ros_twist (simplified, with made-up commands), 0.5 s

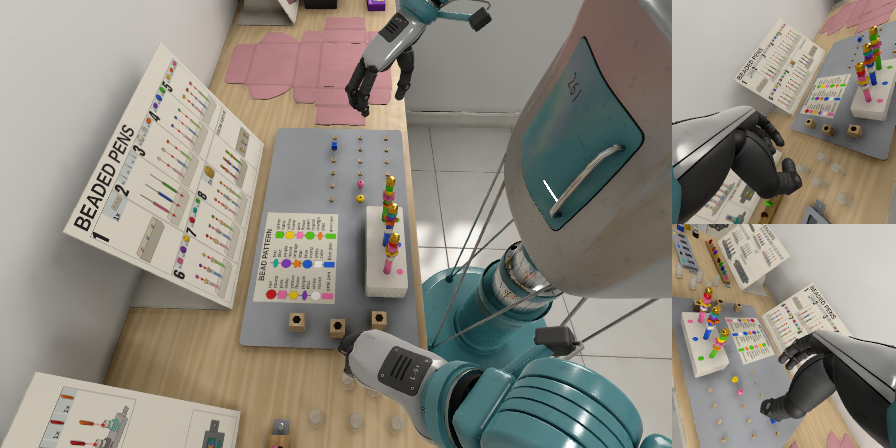R 379 -144 232, 0 1 -100, 87 50 0, 60, tips 15 9 124, 24 84 125, 6 84 125. L 393 311 212, 0 -1 -100, -86 51 0, 13, tips 17 -27 106, 17 -66 107, 6 -44 74. Base. Camera 438 398 660, 2 -55 -84, -100 -3 -1

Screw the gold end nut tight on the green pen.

right_twist: {linear: {x: 0.000, y: 0.000, z: 0.000}, angular: {x: -0.01, y: 0.00, z: 0.01}}
right_gripper: {position: 0.043}
right_thumb: {thumb_x: 0.000, thumb_y: 0.021, thumb_z: 0.000}
right_index: {index_x: 0.000, index_y: -0.022, index_z: 0.000}
right_middle: {middle_x: 0.000, middle_y: -0.020, middle_z: 0.000}
left_twist: {linear: {x: 0.009, y: -0.042, z: -0.002}, angular: {x: 0.00, y: 0.00, z: 0.05}}
left_gripper: {position: 0.017}
left_thumb: {thumb_x: 0.001, thumb_y: 0.005, thumb_z: 0.000}
left_index: {index_x: 0.000, index_y: -0.005, index_z: 0.000}
left_middle: {middle_x: 0.000, middle_y: 0.000, middle_z: 0.000}
cmd_vel: {linear: {x: 0.000, y: 0.000}, angular: {z: 0.000}}
